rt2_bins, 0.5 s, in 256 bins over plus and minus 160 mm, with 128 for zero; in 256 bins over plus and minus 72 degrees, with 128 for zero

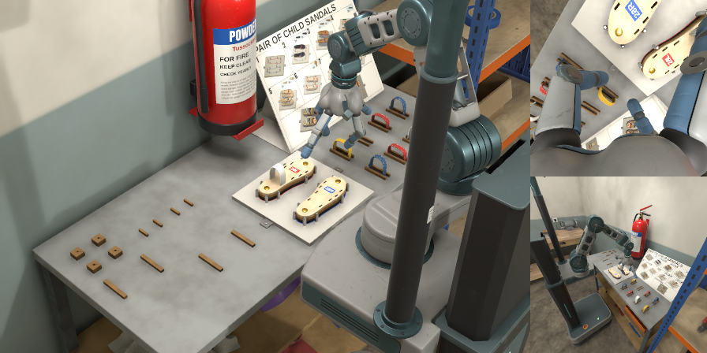R 403 -256 115, 4 1 -100, 100 0 4, 49, tips 0 -34 157, 124 0 138, 0 34 158, -124 0 138. Base. Camera -504 1022 1263, 52 -58 -63, -74 -67 0

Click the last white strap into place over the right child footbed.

0 96 35 128 128 129 128 177 128 128 128 128 128 128 128 128 128 128 128 128 128 128 128
